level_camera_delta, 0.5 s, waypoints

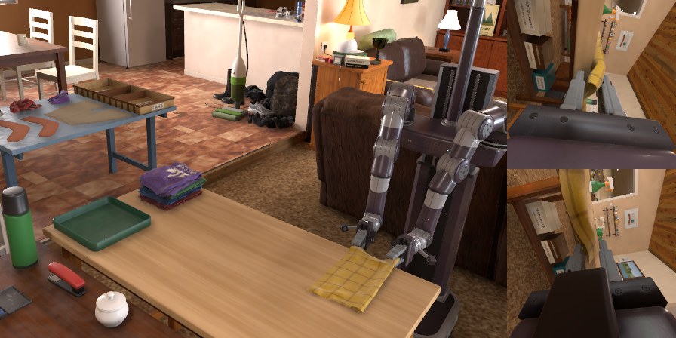R 400 912 1434, -47 0 -89, 0 -100 0, 26. L 498 908 1353, -70 0 -71, 0 -100 1, 26. Base. Camera 1711, 2 40 91, 100 -5 0

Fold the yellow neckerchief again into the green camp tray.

R501492500500500500491 L499493499499500500491 B500500500
